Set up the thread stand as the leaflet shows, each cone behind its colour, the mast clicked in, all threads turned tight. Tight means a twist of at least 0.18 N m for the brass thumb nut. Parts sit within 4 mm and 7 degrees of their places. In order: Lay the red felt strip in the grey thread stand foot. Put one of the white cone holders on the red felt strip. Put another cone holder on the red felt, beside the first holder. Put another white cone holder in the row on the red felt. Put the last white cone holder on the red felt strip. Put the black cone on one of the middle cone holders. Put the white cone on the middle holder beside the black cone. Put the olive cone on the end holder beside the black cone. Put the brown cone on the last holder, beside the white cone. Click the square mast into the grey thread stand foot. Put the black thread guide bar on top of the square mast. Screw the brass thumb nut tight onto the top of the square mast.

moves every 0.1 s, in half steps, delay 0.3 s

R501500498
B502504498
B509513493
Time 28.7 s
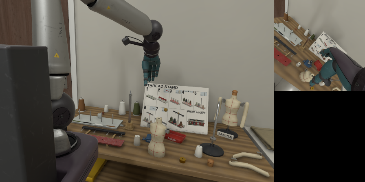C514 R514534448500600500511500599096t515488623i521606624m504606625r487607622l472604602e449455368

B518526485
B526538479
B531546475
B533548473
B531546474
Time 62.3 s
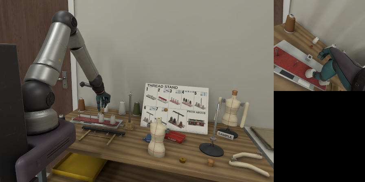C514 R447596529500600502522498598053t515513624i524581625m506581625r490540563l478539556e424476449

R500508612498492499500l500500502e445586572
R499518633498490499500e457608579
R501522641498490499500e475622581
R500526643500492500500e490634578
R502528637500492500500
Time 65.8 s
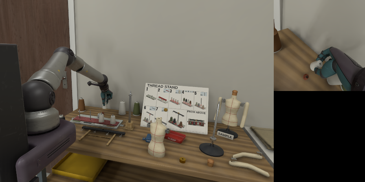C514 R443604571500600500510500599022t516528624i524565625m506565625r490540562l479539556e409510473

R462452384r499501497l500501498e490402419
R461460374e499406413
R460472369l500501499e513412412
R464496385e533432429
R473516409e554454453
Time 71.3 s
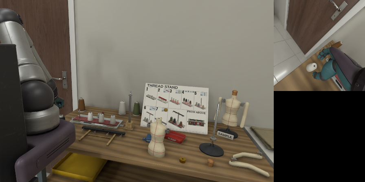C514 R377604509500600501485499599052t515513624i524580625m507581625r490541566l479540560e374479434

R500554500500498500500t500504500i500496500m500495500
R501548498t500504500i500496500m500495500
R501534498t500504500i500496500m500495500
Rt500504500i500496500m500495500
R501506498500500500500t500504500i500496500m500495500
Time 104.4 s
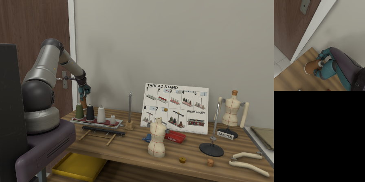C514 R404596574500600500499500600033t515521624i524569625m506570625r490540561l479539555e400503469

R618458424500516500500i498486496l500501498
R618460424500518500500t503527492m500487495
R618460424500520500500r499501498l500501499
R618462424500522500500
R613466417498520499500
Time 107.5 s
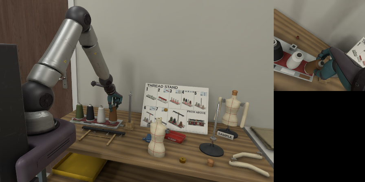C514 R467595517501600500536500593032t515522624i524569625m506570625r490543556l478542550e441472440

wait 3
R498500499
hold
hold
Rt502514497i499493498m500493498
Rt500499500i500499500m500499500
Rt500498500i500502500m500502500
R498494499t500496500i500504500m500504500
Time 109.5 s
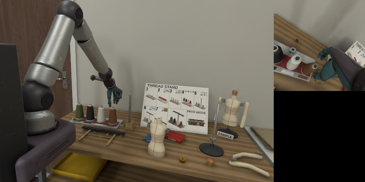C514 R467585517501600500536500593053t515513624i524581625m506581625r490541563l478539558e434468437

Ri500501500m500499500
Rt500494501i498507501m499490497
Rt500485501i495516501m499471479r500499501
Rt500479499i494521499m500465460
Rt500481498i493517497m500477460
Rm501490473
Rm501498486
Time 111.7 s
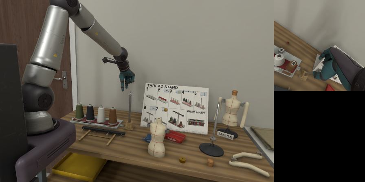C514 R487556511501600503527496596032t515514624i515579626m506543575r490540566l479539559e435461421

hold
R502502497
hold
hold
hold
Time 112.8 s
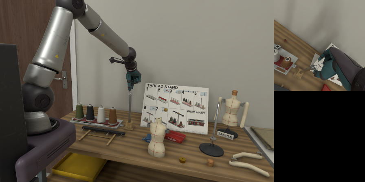C514 R495558509501600504523496597022t515521624i515573625m506543574r490540567l478539560e440463421

R499528497t500503500i500495500
Rt500503500i500495500
Rt500503500i500495500
Rt500503500i500495500
Rt500503500i501495500
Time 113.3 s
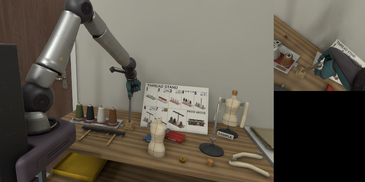C514 R495570509501600504523496597015t515525624i515567625m506543574r490540567l478539560e447466424

Rt500504500i501495500
Rt500504500i501495500
R498496499t500504500i500495500
R499480497t500504500i500495500
R499460497t499504500i500495500
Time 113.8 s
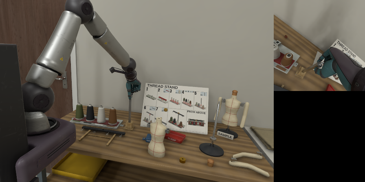C514 R495570509501600504523496597006t515529624i516559626m506543574r490540567l478539560e447466424

R499444497t500503499i501496498r500500499l501500499
R498436499t500507498i501492497m500500498r500500497l501501498
R489440510t501512496i502488495m500500497l501500497
R478446524i502489496m500500497r500500497
R458456547t501512497i502488496m500500497r500500497l501500497
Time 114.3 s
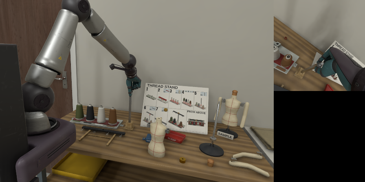C514 R495564509501600504523495597003t515531625i516555626m506543574r490540566l479539559e445465423

R440464564500502500500m500500497r500500497
R429470576m500500497r500500497l500500498
R424476580m500500497r500500497l500500498
R423482577501502498500
R419490568t502511497m500500497r500501497l500501498e453508539
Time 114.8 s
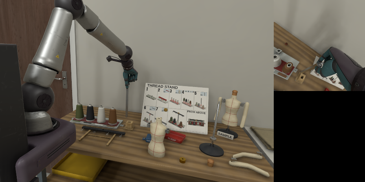C514 R488555516501600504524496597001t515532624i516555626m506543570r490540561l479539555e438463424

R412498557
R402504546500502500500m500500497l500501498
R396508538
R392514533500502500500i502489496m500501498r500501499l500501499
R391518530
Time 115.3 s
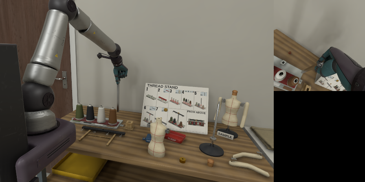C514 R472553531501600504525495597002t515532624i516555626m507543566r490541558l479540553e430464431

R392520528502502501500
R405524522m500501499r499501499
R424524517
R453518509
hold
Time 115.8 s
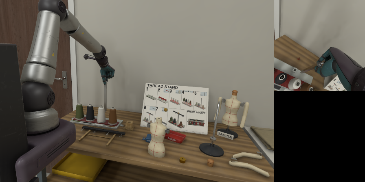C514 R450556538501600504526495596002t515532624i516555626m507545564r490541557l478541551e418465434

hold
R499498497
hold
hold
R502506497500496500500
R504512498500494500500
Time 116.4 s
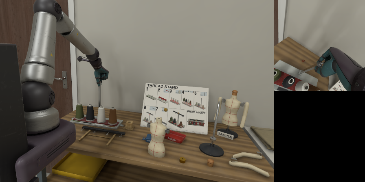C514 R442559540501600505526495596003t516532624i516555626m507545563r490542556l478541551e413466436

R505516496500494500500
R502514497
R502512497
R501512498
hold
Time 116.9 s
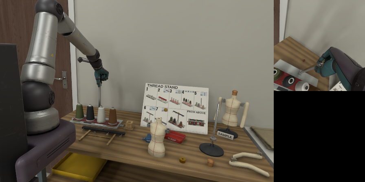C514 R442561540501600505524495597003t516532624i516555626m507545563r490542556l478541551e414467437

hold
hold
hold
hold
hold
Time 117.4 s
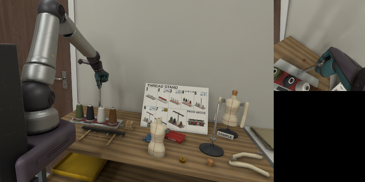C514 R442564540501600505523495597003t516532624i516555626m507545563r490542556l478541551e415467438

R502498497
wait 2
R500504496t502524491i504477489m500499501r500500501l500500501
R501514494497500501500t505540479i508462476m500499502
R501522494t508549468i511455464m500499501
R501526494i511455464r500501499l501500500
R500526496i511453463m500501499l501500499
R500524496t507544472i512451462
R499522497t507542473i513449460
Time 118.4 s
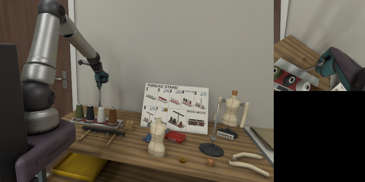C514 R442565539501600504523496597000t515534623i517554625m507544564r490542557l478541552e416468438

R502520497
R500520496
R500526496
R500530496
R500532496
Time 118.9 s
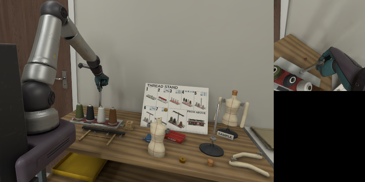C514 R442570539501600505523495597000t515539622i516558625m507545564r490543556l478541551e417469440

Rt507543471i512450463m500500499
hold
hold
R503516499
R503506499
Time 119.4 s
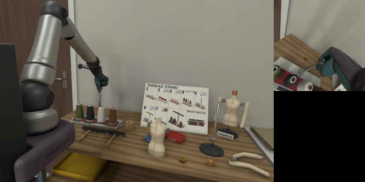C514 R442571539501600505523495597000t515539622i516558625m507545563r490543556l478541551e417469441

R503498499
R504494500
R504492500
R504490500
hold
hold
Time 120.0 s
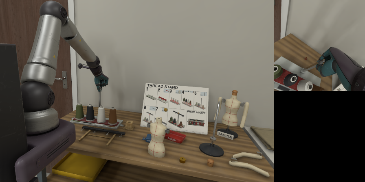C514 R442570539501600504523496597000t515539622i516559625m507545563r490543556l478541551e417469440

hold
Rt503524489i505470487
Rt500499500i500499500
R503490499t500498500i500502500
R501488498t500498499i499505499
R501474498t500494500i499508500m500500502r500499502l500499502
R501458498t500492501i499507500m500497504r500499504l501497503
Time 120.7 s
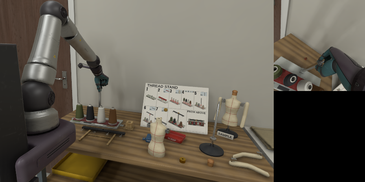C514 R442570539501600504523496597001t515536623i516559626m507545563r490543556l478541551e417469440

R501436498t500492501i499504500m500499505l500498505
R501422498t500495502m500499507r500499506l500499503
R502422497t500499501i500499500r500499505l500500502
R500432496t500501500i500499500m500501504r500499505l501500502
R502456497t500502500m500500502r500500502
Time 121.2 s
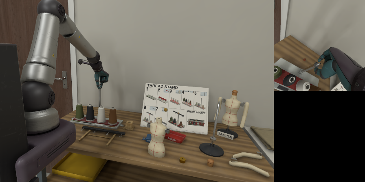C514 R442562539501600504523496597013t515527624i515567625m507544567r490542560l478539555e416467438

R502476497m499500502r500500502l501500502
Rt500501500m499500502l500500502
Rm500500502
hold
Rm500500501
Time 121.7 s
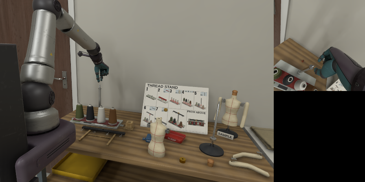C514 R442552539501600503523497597013t515527624i515567625m506544572r490541566l479539558e414465433

R501496498
R501486498e491490504
R501470498e491474504
R499454497e493458503
R500440496e498448499
R502432497e499444497
R502434497e498444499
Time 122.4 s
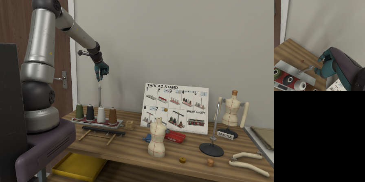C514 R442550539501600503523497597012t515527624i515567625m506544574r490540566l478539559e413463433

R502438497e500444500
R501444498e501446503
R501444498e501446503
R501444498e501446503
R502444497e501446503
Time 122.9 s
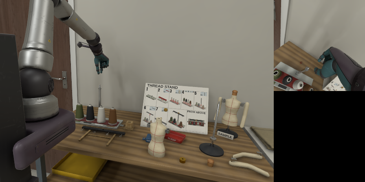C514 R442538539501600503523497597012t515527624i515567625m506544574r490540566l478539559e413452432

R502444497e501446503
R502446497e501446503
R502448497e501446503
R502456497e501448505
R502468497e501460505
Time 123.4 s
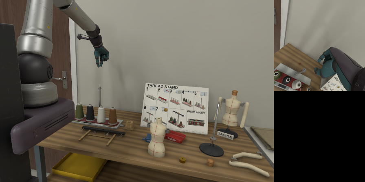C514 R442527539501600503523497597012t515527624i515567625m506544574r490540566l478539559e413441432

Re501478505
hold
hold
hold
Rt500499500i500502500m500500501
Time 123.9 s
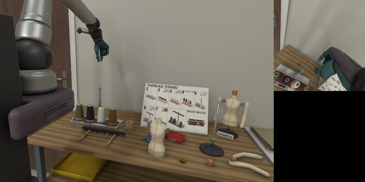C514 R442519539501600503523497597012t515527624i515567625m506544574r490540566l478539559e413432433

Rt500491502i500512502m499501512
Rt499477502i502524502m499512533
Rt500467500i506532500m498539547
Rt500469497i506526497m500561538
Ri504516496m501546518
Ri504507498m502529503
Rm501510499
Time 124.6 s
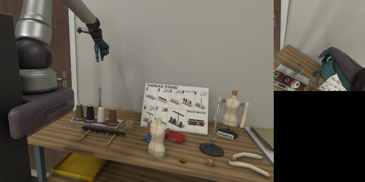C514 R442519539501600503523497597049t515507627i517590628m505554607r490540566l478539559e413431433

hold
R502512489t500511502i501488501m500489500
R506534478t500511501i500488501m500488500
R511564462t500514501i500488500m500488500
R516590447t500510500i500491500m500488500
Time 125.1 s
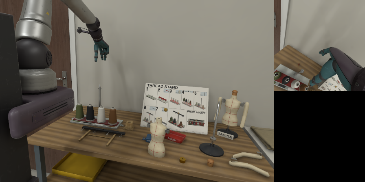C514 R442519539501600503523497597096t515488623i524606624m506606625r490540566l478539559e413431433

R519608437498500499500t500511500i500489500m500488500
R521616431t500512500i500488500m500488500
R522618429497502501500t500504500i500499500m500498500
R520620428t501522497i499491499m500490498r500500498l500501499
R522620429t500503500i500497500m500497500r500499500l500500501
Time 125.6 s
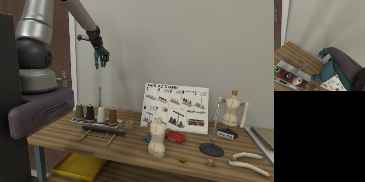C514 R444532532501600503523497597065t515506625i524587626m506586625r490540566l478539559e417431433

R522622429i500499500m500499500
R521620431t500494501i501500500m500501501r500500501
R518618431499500502500
R518618431
R518618431
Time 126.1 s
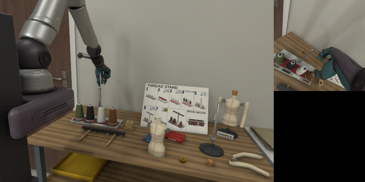C514 R448556518501600502524498597044t515518624i523578625m506578625r490540566l478539560e433435437

R518620431
R518620431499500502500
R518620431
R519620434
R516614439498500499500
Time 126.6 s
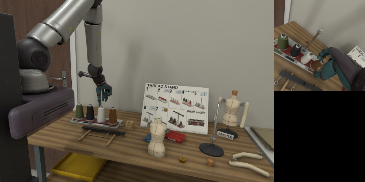C514 R452581505500600501524499597046t515516625i524577625m506578625r490540566l478539560e456448443

R513600452
R507574465
R503542479
R502518489
Re510510495
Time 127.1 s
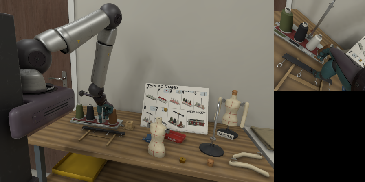C514 R456604493500600500524500597046t515516625i524577625m506578625r490540566l478539560e472469448

hold
hold
hold
R498508499t500506500i500495500m500495500
R498518499
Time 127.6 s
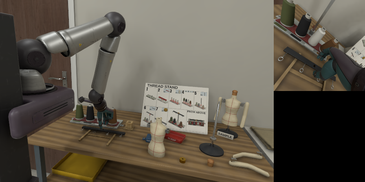C514 R457610490500600500524500597046t515516625i524577625m506578625r490540566l478539560e476475448

R499532502t500506500i500495500m500495500
R500538500t500505500i500495500m500495500
R500534500t500505500i500495500m500495500
R499526497t500505500i500495500m500495500
Rt500505500i500495500m500495500
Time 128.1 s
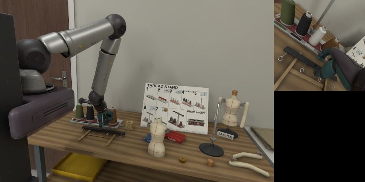C514 R457612491500600500524500597036t515522625i524573625m506573625r490540566l478539560e477477449

Rt500505500i500495500m500495500
Rt500505500i500495500m500495500
Rt499505500i499495500m500495500
Ri499495500m500495500
Rt500505498i499498499m500498499
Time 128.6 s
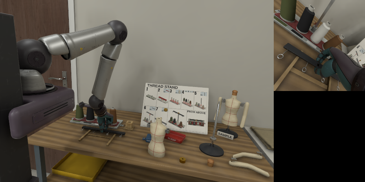C514 R457618491500600500524500597021t516528625i524565625m506565625r490540566l478539560e478482451

Rt501514495i499495498m500495497r500500497l501501498
R498496499t502522492i499492497m500492496
R499476502t502522492i499490497m500490496r500500497l501501497
R496450507r500500497l501500497
R491422523m499489495r500500497
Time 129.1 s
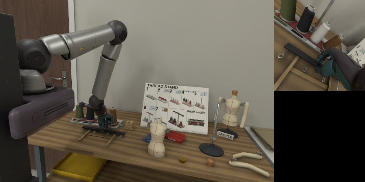C514 R457618491500600500524500597015t515532624i524562625m506562625r490540565l479539559e478482451

R485402540t502520493i498489496r500500497l500500498
R479388558500498500500r500500497l500500498
R474382566
R473380572i498490497r500501497l500501498
R473380575502498501500
